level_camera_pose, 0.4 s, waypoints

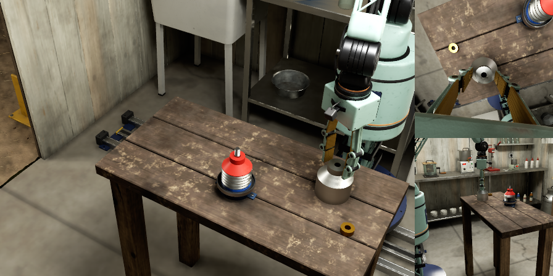R 356 1006 1109, 0 100 0, -52 0 85, 70. Camera 1124, 0 64 77, 100 0 0
R589751527500600500448500585070

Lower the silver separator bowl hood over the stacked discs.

R589751527500600500449500586043
